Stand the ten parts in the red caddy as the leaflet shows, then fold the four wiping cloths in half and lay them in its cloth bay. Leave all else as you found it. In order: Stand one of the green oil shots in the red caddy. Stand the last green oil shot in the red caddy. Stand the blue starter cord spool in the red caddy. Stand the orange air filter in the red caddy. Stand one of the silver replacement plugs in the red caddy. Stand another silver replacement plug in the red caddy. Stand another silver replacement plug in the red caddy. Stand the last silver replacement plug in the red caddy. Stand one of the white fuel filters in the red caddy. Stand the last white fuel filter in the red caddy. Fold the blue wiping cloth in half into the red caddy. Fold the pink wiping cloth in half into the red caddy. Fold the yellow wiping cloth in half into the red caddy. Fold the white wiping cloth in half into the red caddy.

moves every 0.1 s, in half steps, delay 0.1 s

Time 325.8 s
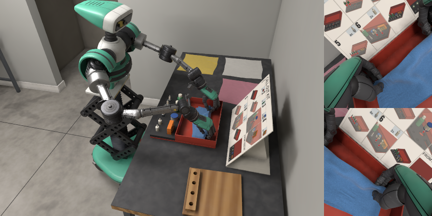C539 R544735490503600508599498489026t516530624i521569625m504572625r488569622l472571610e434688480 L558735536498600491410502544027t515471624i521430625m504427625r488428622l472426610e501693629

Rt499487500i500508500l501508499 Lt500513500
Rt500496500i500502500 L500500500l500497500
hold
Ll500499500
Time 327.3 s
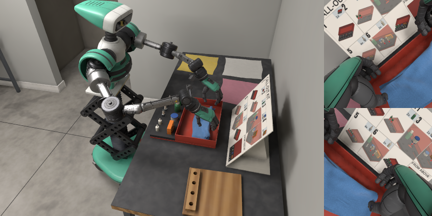C539 R546717491503600508600498490045t515517624i521577625m504577625r488577622l473579609e437682480 L559717538498600491410502544045t515483624i521423625m504423626r488423622l473421609e504686630

R507438553t500492500i500508500m500508500r500508500l500508500 L507440553t500508500i500492500m500491499r500491500l500492500
R510456573t500487500i500513500m500513500r500513500l500512499 L510456570t500513500i500487500m500486500r500486500l500490500
R511472581t500483500i500517500m500517500r500516499l500514497 L513472582t500517500i499484500m500483500r500483500l500489498
R512482584t500485500i500514500m500514500r500514499l500511496 L514482585t500514500i499486500m500486500r500487500l500491497
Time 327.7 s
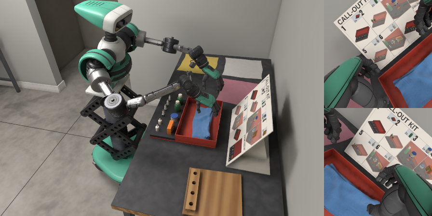C539 R548707505503600508599498490070t515505625i521590625m504590626r487590622l472592608e442680482 L561707551499600491410503544071t515496624i521410626m504410625r488409622l472409609e507684642

R514486585l500507497e535492520 L512486584t500509500l500492497
R514486585r500504500 L512486584i500497500e502498570
R512484584 L514486585
R511484586 L514486585
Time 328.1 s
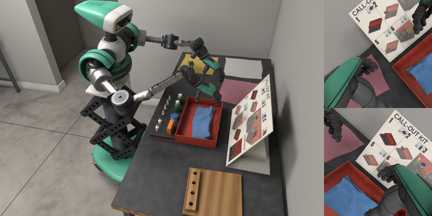C539 R551704523503600509600498490088t515495624i521598625m504598625r487599621l472599605e450678487 L564704569498600491410503544088t515505624i521402625m504401625r488402622l473402606e508685657

R513486582 L513488582
R512486577 L512486577
R509488565 L511488564
R506492551 L506490551
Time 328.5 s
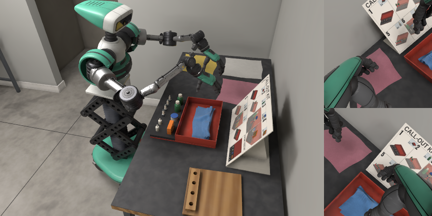C539 R553702539503600509600498490088t515495624i521598625m504598625r487599621l472599605e458678494 L567702586498600491410502544088t515505624i521402625m504401625r488402622l472402606e506685669

R505494535 L503494534
R503496519 L503496519502500501500
R501496508 L503498510
hold
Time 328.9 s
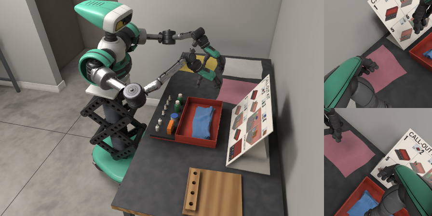C539 R554701545503600509599498490088t515495624i521598625m504598625r487599621l472599605e461677496 L568701591498600492410502544088t515505624i521402625m504401625r488402622l472402606e505685673

hold
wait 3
R501502498
hold
R498500499
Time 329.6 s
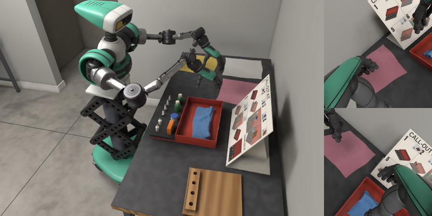C539 R554701544503600509600498490088t515495624i521598625m504598625r487599621l472599605e461678496 L568701591498600492410501544088t515505624i521402625m504401625r488402622l472402606e505685673

hold
hold
R499500494t500503500i500497500m500497500r500497500l500498501 L497500493t500496500i500502500m500503500r500502500l500503501
R496500485t500508500i500491500m500492500r500491500l500493503 L493500485t500491500i500508500m500509500r500507500l500507503
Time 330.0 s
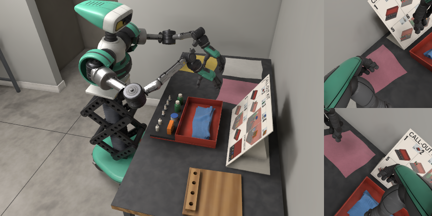C539 R554701544503600509600498490087t515496625i521597625m504597625r487598622l472599605e460678496 L567701590498600492410502544087t515504624i521402626m504402625r488402622l473403606e505685672

R491502471t500511500i500488500m500488500r500488500l500490504 L489502470t500488500i500511500m500512500r500511500l500512503
R487504459t500511500i500488500m500488500r500488500l500490503e474498474 L485502458t500488500i500511500m500512500r500511500l500513501
R484506442500498500500t500511500i500488500m500488500r500488500l500492501 L480504442498498499500t500488500i500511500m500512500r500511500l500507500
R480504430t500511500i500495500m500495500r500495500l500495500 L474506428t500499500i501500500m499500500r500506500l499500500
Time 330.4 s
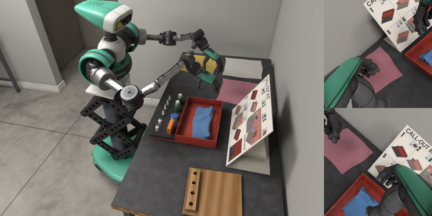C539 R552702536503600509600498491059t515509625i521582625m504583625r487584622l472586609e455678491 L565701582498600491410502543059t515490624i521416626m504416625r488415622l473419609e506686667

R477506421500498497500t500503500i500495500m500495500r500495500l500496500 L472508422500496497500t500492500i500503500m500502500r500506500l499500500e509496448
R477508418500496497500t500502500m500497500r500497500l500495500 L471506419t499500500i500502500m500502500r500502500l500503500e509494445
R475506417t500499500i500499500m500499500 L471506419t500496500i500504500m500505500r500504500e506496439
R475508417500498500500t500508499i500496499m500498499 L470508418498498499500t500498500i500505500m500505500e503498436
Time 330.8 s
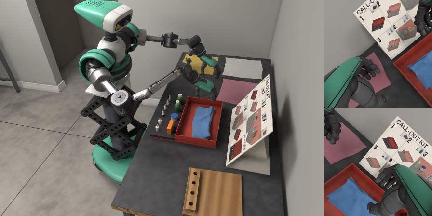C539 R547703519504600508600497493050t515513625i521578625m504578625r487579622l472580609e445679484 L559703565499600491409503542052t515486624i521419626m504420625r488420622l472420609e508685655

R477506418501498498500t500501500i500499500m500499500 L471506419498496499500t501494500i500503500m500501500
R476508420501498498500t500505500i500497500m500498500 L471508419498496499500t501483497i500509499m500504499
R477516421498498499500t500499500i500501500m500500501 L471516419t500497500i500503500m500501500
R478530426498496499500i500501500 L472526424500498497500t499504500i500499500
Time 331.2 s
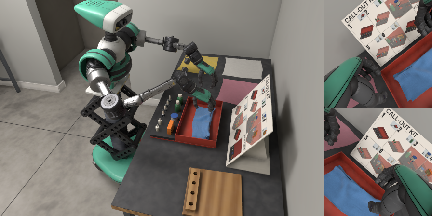C539 R542706501505600508600496494044t515518625i521576625m504577625r487578622l472580609e435679479 L552705547500600490408503539035t516474623i521426625m504423625r488422622l473420609e507684640

R483552444 L478548441500498497500i500497500
R488568462m500500499 L484566460i500498500
R493576483e479514495 L491578481e490530493
R495576497e487512498 L495578497e493530507
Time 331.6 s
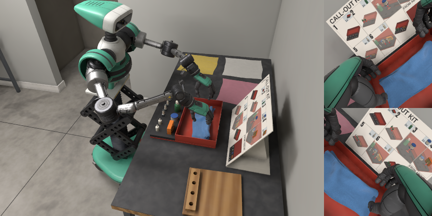C539 R539719492505600508600496496046t515516624i521577625m504577625r487578622l472580609e429682477 L549718538501600491408504539045t515483624i521423625m504423625r488422622l473420609e504689634

R497564500 L496566502
R497552500 L497552500
R499534502 L500534500
R499520502 L499522502
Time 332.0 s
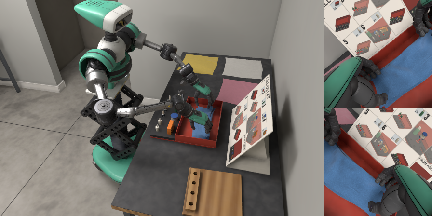C539 R539730492505600508600495496046t515516624i521577625m504577625r487578622l472580609e428685477 L549730538501600490408505539046t515483624i521423625m504423625r488422622l473420609e503694635

R500508500 L499510502
hold
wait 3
L500498500
hold
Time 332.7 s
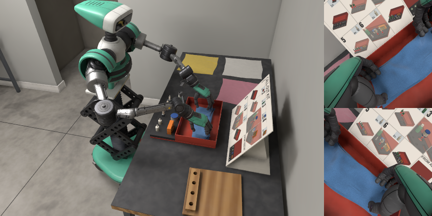C539 R539731492505600508600495496046t515516624i521577625m504577625r487578622l472580609e428685477 L549731538501600490408505539046t515483624i521423625m504423625r488422622l473420609e503695635

L500498500
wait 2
R499504502 L500504500
R499512502 L503512500
R500518500 L503518500
R500518500 L503520500
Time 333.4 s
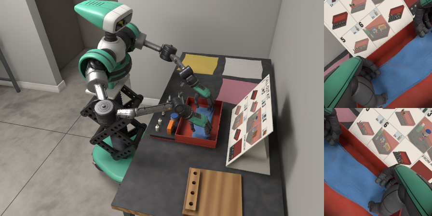C539 R538733493505600508600495496046t515516624i521577625m504577625r487578622l472580609e428686477 L549733538501600490408505539046t515483624i521423625m504423625r488422622l473420609e502695635

R500516500 L501518498
R499510502 L500512497
R499506502 L498506499
R500504500 L500506500
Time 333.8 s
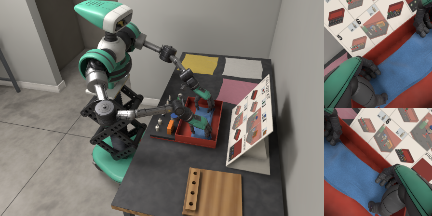C539 R538736493505600508600495496046t515516624i521577625m504577625r488578622l472580609e428687478 L549736537501600490408505539046t515483624i521423625m504423625r488422622l473420609e502696634

R500506500 L500506500
R502506501 L500506500t501501500
R502506501
hold
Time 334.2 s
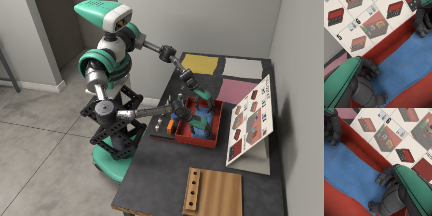C539 R539737493505600508600496496046t515516624i521577625m504577625r488578622l472580609e428687478 L549736538501600490408505539045t515483624i521423625m504423625r488422622l473420609e502697634

Lt501502501
L500506500
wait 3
R502506501500500503500 L501508498502500504500t501503500
L503506500503500507500
R500506500500500503500
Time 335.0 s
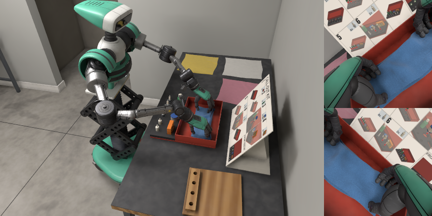C539 R539737493504600508600497496046t515516624i521577625m504577625r488578622l472580609e429687478 L549736537499600491408502539046t515483624i521423625m504423625r488422622l473420609e501696633

R500506500t500500501m500500501 L500506500t501503501
hold
hold
hold
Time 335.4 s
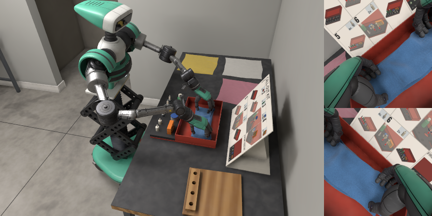C539 R539736493503600508600497496046t515516625i521577625m504577625r488578622l472580609e429687478 L549736537498600491408502539046t515484625i521423625m504423625r488422622l473420609e501696633

Lm500499501
hold
Rt501500500
Lt500502500
Rt501500499m499501500 Lm500498500
Rt500504499i500499500m500499500r500495500l500496500 Lt500497499i500502500m500501500r500505500l500505500
Rt501510499i500496500m500497500r500494500l500494500 L502508501t500489498i500505499m500503499r500506500l500507500
R498508499500500503500t501517497i500492499m500495499 Lt501482497i500509499m500505499
Rt501521495i500489498m500494498r500497500 Lt501479495i500511498m500506499r500503500
R500506500t501518495i500490498m500493499r500496500l500497500 Lt501483496i500509498m500507499r500504500l500503500
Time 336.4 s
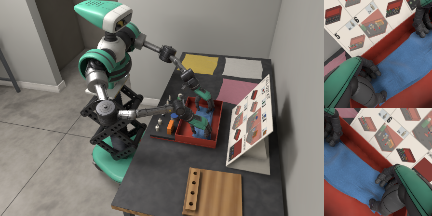C539 R539737493502600509600498496029t516528623i521571625m504573624r488572622l472574609e430687478 L549737537498600491408502539029t516471623i521429625m504427624r488428622l473427609e501696633

Rt501512497i500492499m500494500r500495500l500496500 Lt501489497i500508499m500507500r500505500l500505500
Rt500505499m500495500r500495500l500495500 L499506502500500503500t500496500i500504500r500505500l500505500
R498506499t500498502i500499501m500497501r500496500l500495500 Lt500503502i500501501r500504500l500505500
Rt499495503m500498501r500496500l500495500 Lt499506503m500502501r500504500l500505500
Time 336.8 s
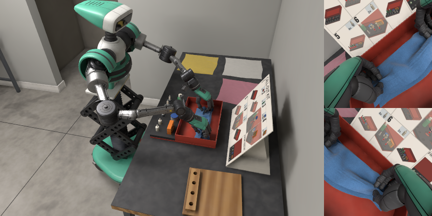C539 R539737493502600508600498496007t517542619i521562623m504567623r488567621l472569609e430687478 L549737537498600491408501539008t517458620i521438623m504434624r488434622l472432609e501696633

Rt499493503i500502501r500497500 L500508500t499507503i500499501r500504500l500504500
R498508499t499494502r500496500l501496500 Lt499505502i500499501m500501501l500503500
Lt500504501r500503500l500502500
Rt500496501m500500501r500499500 Lt500503501i500499500r500501500
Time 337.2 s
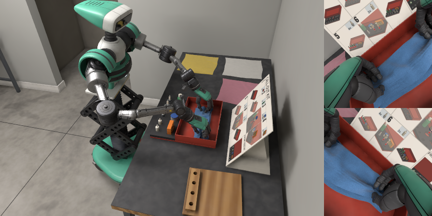C539 R539737493503600508600498496013t516536622i521563624m504565624r488562621l472564609e430687478 L549737537498600491408501539014t515465623i521437625m504436624r488438622l472436609e501696633

Rt500494502i500503501m500502502r500503500l500503500 Lt500505501i500498500m500498501r500497500l500497500
Rt500492502i500504501m500503501r500506500l500506500 Lt499508501i500496500m500496501r500493500l500493500
Rt499492501i500504501m500504501r500507500l500507500 Lt499508501i500496500r500493500l500493500
Rt499492501i500504501m500504501 L500506500t499508501m500496501r500494500l500495500
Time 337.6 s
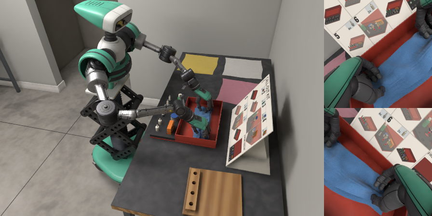C539 R539737493503600508600498496019t516531624i521566625m504566624r488565621l473568609e430687478 L549737537498600491408501539020t515469623i521434625m504435624r488435621l472432609e501696633

R500508500t499493501 Lt500507502i500498501m500496502
Rt500501500i501500500m500501501r500496500l500496500 L502508501t500500501m500498501r500503500l500504500
Rt500508499i500496499m500499500r500494500l500494500 Lt501491498i500503499m500501500r500505500l500505500
Rt501514497i500493498m500497500 Lt502483495i500509497m500503499r500506500l500505500
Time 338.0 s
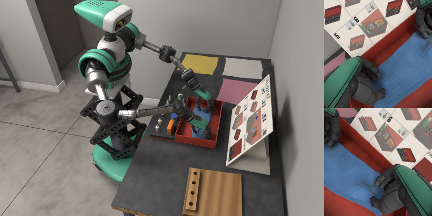C539 R539737493502600508600498496024t515528624i521567625m504567625r488567621l473568609e430687478 L549737537497600491408501539024t515472624i521432626m504434624r488433621l472432609e501696633

Rt501517495i499491498m500496499 Li500508498
Rt502515495i500492498m500496499l500498500 Lt501487496i500507499m500503500
R498506499t501511496i500494498m500497499r500498500 Lm500503500l500501500
Rm500497500l500498500 Lt500494498i500504499m500503500r500501500l500502500
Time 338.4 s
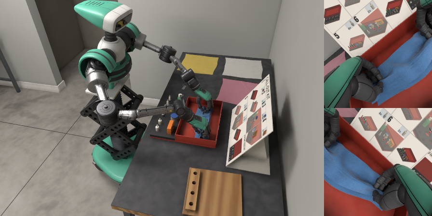C539 R539737493502600508600498496003t516543620i521559624m504563623r488562621l472564609e430687478 L549737537498600491408501539002t517456620i521440624m504437623r488438621l472435609e501696633

R498506499i500495498m500497500r500498501l500498500 Lt500493498i499505499m500504500r500502500l500503500
Rt501508497i500494498m500497500
R498508499r500498500 L499508502i499506498r499502500l500502500
Rm500497500l500499500 Lt501492497i500507498m500505499r499503500l500502500
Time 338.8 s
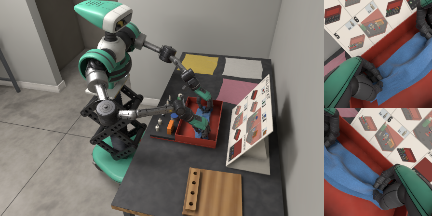C539 R539737493503600508600498496002t517544620i521559624m504562624r488560622l472562609e430687478 L549737537498600491408501539001t516455620i520440624m504438624r488440621l472438609e501696633

Rt500509497i499493499
Rr500499500l500499500 L500508500
Ri499492498m500497500l500499500 Lt501491496l500501500
Rt501510496i500491497m500496499r500498500l500498500
Rt501511496r500498500
hold
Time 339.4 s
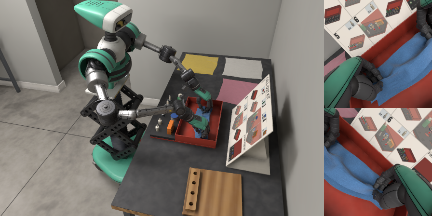C539 R539737493503600508600498496001t517544621i521559625m504561624r488558621l472559609e430687478 L549737537498600491408501539000t517455621i521440624m504440624r487442621l472440609e501696633

Rl500499500 Li500508497
Rm500496499r500499500 Lm500504499
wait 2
R498506499t501516493i499488496m500494499r500499500 L500506500t501486494i499510497m500506499
R498504499t501518491i499487495m500494498 L502502501t501485493i499511496
R501498498l500499500 L502496501t501484493i499512496r500501501l500501500
R501490498i499486495m501494498r500498500 L502490501m501506498r500502501l500502500
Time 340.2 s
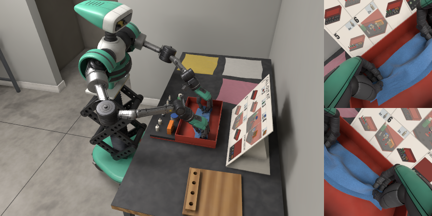C539 R539737493502600509600498496001t517544621i521559625m504560624r488557622l472558609e430687478 L549736537497600491408501539000t517454620i521440625m504441625r487442621l472440609e501696633

R504480498 L504480501t502484492i499513495m501506497
R504472498t501518491 L506474499m501506497
R506470499t501519491l500499500 L507470497i500514495
R506470499m500493497 L507468497
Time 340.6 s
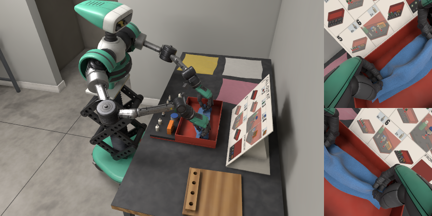C539 R540732492502600509600498496001t517544622i521559625m504559625r488555622l472557609e431686478 L551732537497600491408501539000t517454621i520439625m505442624r487444622l472442609e502694632

R506470499i499485494 L508468499
R507468500r500499500 L510470497t501484492
R507470500 L510470497
R507472500 L510474497
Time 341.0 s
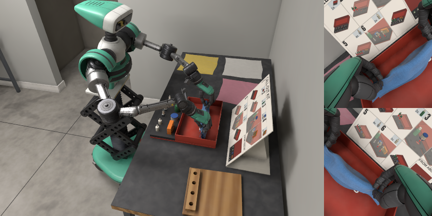C539 R541725492502600509600499495000t517544622i521559625m504559625r488554622l472557609e432684479 L552725536497600491408500539000t517454621i522439625m505442624r487444622l472442609e503691630

R506476499 L510478500r500501500l500501500
R504482498 L507482500
R504490498 L503488500
R503492500 L501492498
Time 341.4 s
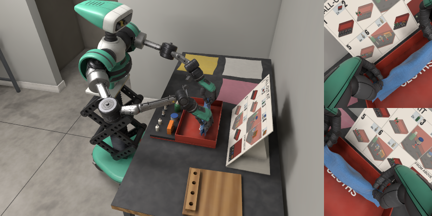C539 R542722492502600509600499496000t517544622i521559625m504559625r488554622l472557609e434684479 L554721536497600491408500539000t517454621i522439625m505442624r487445622l472443609e503689629

hold
hold
hold
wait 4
R499494502 L499494502
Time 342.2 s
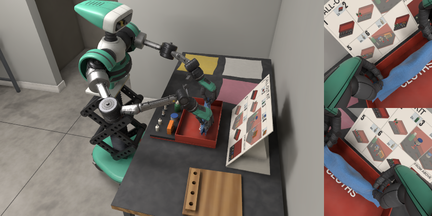C539 R542721492502600509600499496000t517544622i521559625m504559625r488554622l472557609e434683479 L554721536497600491408501539000t517454621i522439625m505442624r487445622l472443609e503688629

R499486502 L500486503
R498472503500502500500 L499474504501502498500
R498462506500504500500 L498462506501504498500
R498448510498504499500 L499448509498504499500
